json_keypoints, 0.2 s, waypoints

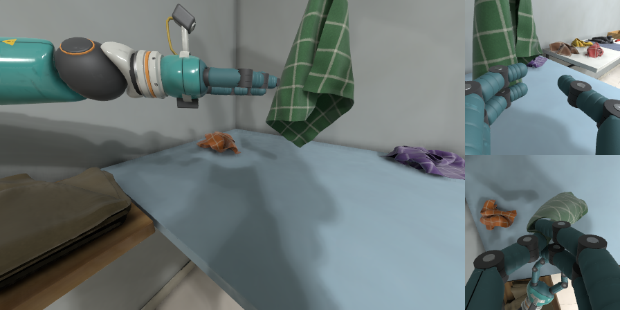R 561 -84 404, 34 -1 -94, -64 -74 -22, 0, tips 0 0 143, 12 1 147, -12 -5 143. L 470 17 187, 34 -94 -5, -94 -34 0, 31, tips 0 25 146, 12 -23 147, -12 -23 147. Base. Head 10 22. Camera 193 16 173, 91 16 -38, 17 -98 0
{"right": {"points": [520.6, -82.7, 517.1, 567.7, -77.1, 406.5, 554.9, -91.8, 402.1], "thumb": [0.0, -0.2, 142.8], "index": [11.5, 0.9, 146.7], "middle": [-11.5, -5.4, 143.1]}, "left": {"points": [429.7, 129.7, 192.1, 446.1, 8.2, 186.5, 494.2, 25.4, 186.5], "thumb": [0.0, 24.7, 145.5], "index": [11.5, -23.5, 147.0], "middle": [-11.5, -23.4, 147.1]}, "base": [0.0, 0.0, 0.000], "head": [0.174, 0.385]}

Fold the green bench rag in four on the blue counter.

{"right": {"points": [520.7, -82.9, 517.2, 567.8, -77.3, 406.5, 555.0, -92.0, 402.2], "thumb": [0.0, 22.0, 127.6], "index": [11.5, -20.7, 133.2], "middle": [-11.5, -20.6, 134.0]}, "left": {"points": [436.0, 120.2, 193.2, 448.9, -2.2, 187.6, 501.9, 16.3, 187.6], "thumb": [0.0, 26.9, 145.5], "index": [11.5, -26.5, 147.0], "middle": [-11.5, -26.4, 147.1]}}
